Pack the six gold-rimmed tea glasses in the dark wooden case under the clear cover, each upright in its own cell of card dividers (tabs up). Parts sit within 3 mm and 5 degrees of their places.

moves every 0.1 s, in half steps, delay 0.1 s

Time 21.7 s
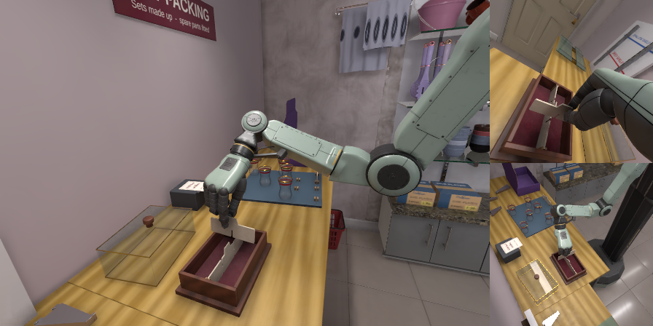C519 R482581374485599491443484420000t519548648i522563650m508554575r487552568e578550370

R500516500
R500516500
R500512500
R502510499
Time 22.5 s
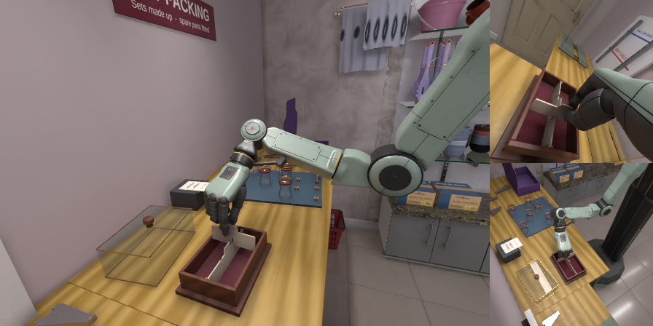C519 R482587374487599491442485420000t519548648i522563650m508554575r487552568e578551370

R497524502497500492500
R498520501
R499512498
R499508496
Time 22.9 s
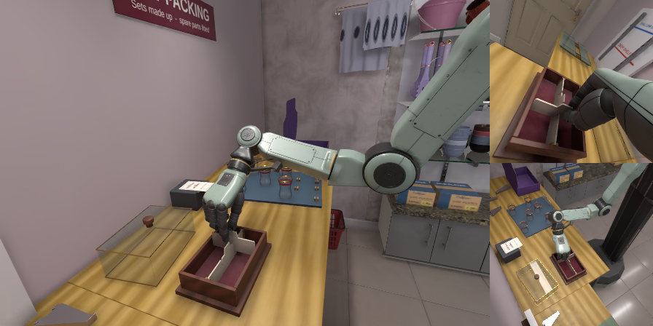C519 R481591374492599488441486420000t519548648i522563650m508554575r487552568e576549371

R500506497
R501506502
hold
hold
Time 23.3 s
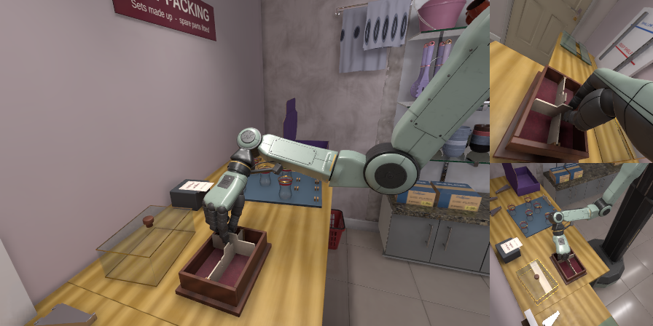C519 R481593374491599489441486420000t519548648i522563650m508554575r487552568e577550370

hold
R498510501500500497500
R498518501499500496500
R498518501
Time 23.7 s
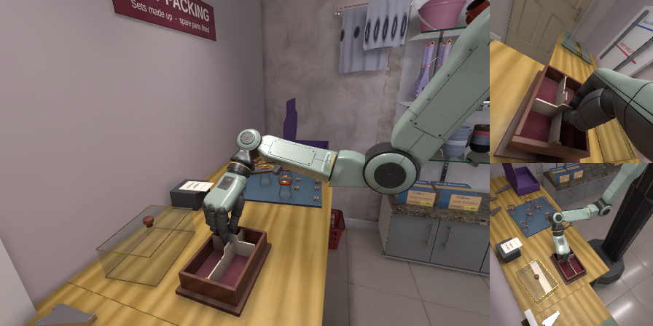C519 R481594374493599489441486420000t519549648i522563650m508554575r487552568e576549371

R498514501t504522491i504477490
R500506500t501508497i501492497
R500502500t500499500i499500500
Ri499500500
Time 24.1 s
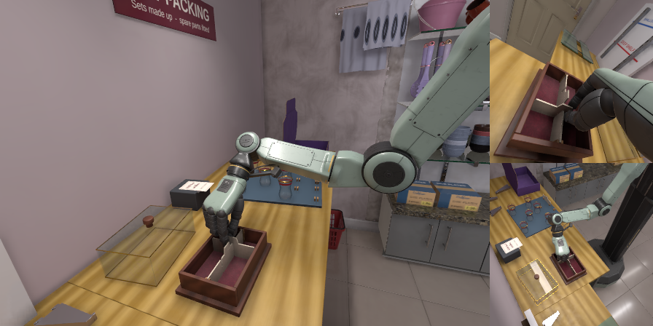C519 R481596374493599488441486421000t519548648i522564650m508554575r487552568e576549371

Rt501500500i500501500
R496502501t501500500
R492502503t500498500i500503500
Rt500493500i499508499m500499503r500499503
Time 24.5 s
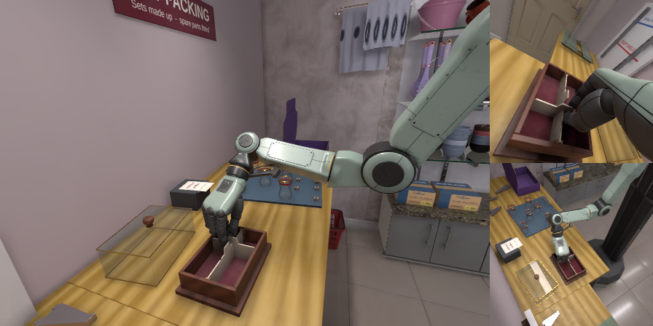C519 R480596374493599488441486420000t520546648i522566650m508554575r487552568e575549371

Rt499492500i499509499m500499505r500499506
Rt500496500i499505500m500499509r500499506
Rm500499507r500499506
Rm500501505r500498505
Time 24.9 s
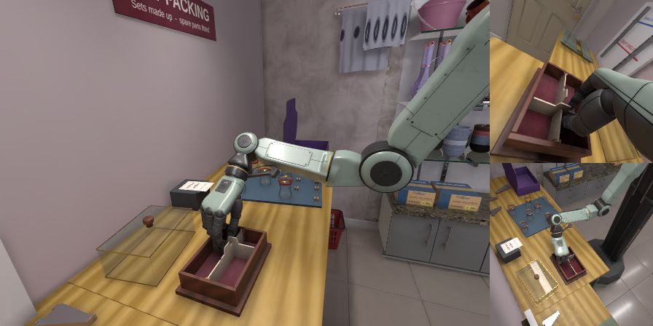C519 R480596375493599488441487421005t519539648i521574650m508552583r487551574e575549371

Ri500499500m500500503r500498504
R499492498m500500503r500499503
R500478500
R502456503500502500500m500500502
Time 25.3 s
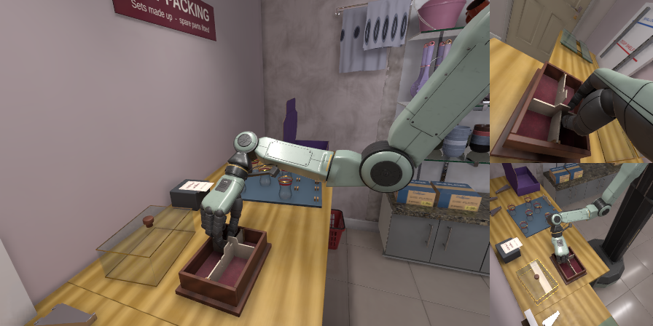C519 R480595375493599488441487421004t520539648i521573650m508552588r487548579e575549371

R509436511500504500500
R525440529500510500500
R549464556499522498500
R565484576499530498500
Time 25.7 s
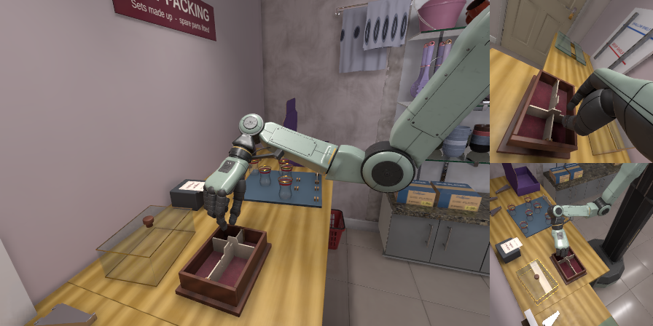C519 R484583379492599489436487424004t520539648i521573650m508552589r487549580e576549372

R570492582500530500500
R570494582500530500500
R569494581500532500500
R569496581500532497500
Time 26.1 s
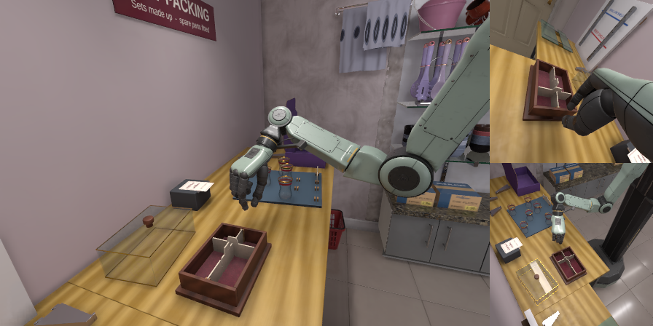C519 R499580397489599490420486442004t520539648i521573650m508552589r487549580e588553373

R570496582500532497500
R570496582502532499500
R569496581502530499500
R569496581502530499500
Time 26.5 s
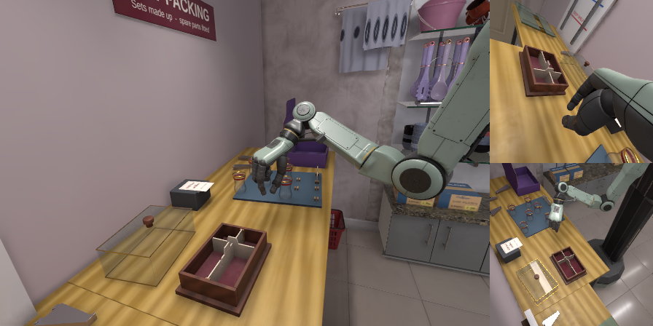C519 R514579415487599493408486463004t520539648i521573650m508552589r487549580e598556373

R570496582502532499500
R570498582502532499500
R570500582500532497500
R570500582502532499500
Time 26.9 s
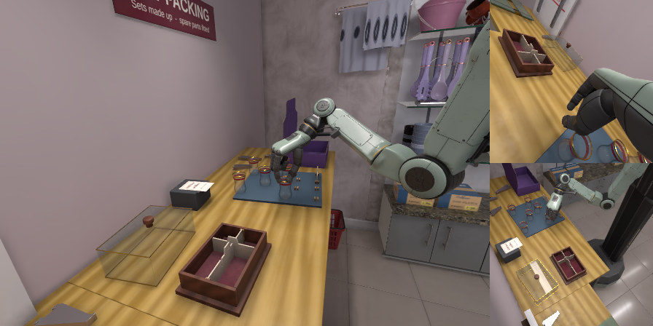C519 R529578433486599496402486485004t520539648i521573650m508552589r487549580e604556373

R567500582502530499500
R569500581502530499500
R570500582502532499500
R570502582502532499500
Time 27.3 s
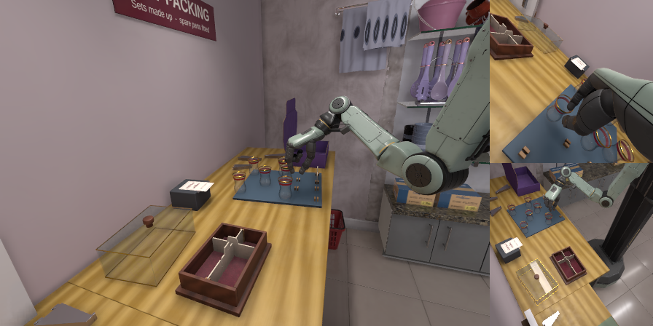C519 R545578451486599500401486508004t520539648i521573650m508552589r487549580e607556376

R569502581502532499500
R567500582502532499500
R569500583502532499500
R566500580502530499500
